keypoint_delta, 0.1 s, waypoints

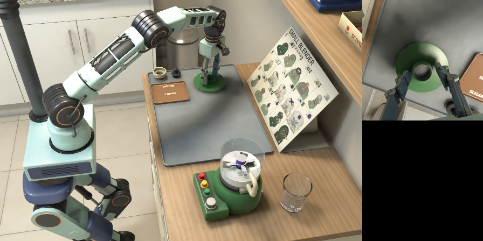R 127 1032 1335, -1 100 -1, -64 -1 -77, 64. Base. Camera 1080, 0 70 72, 100 0 0

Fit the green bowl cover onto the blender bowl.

R500502500501500500502501499 B500500500
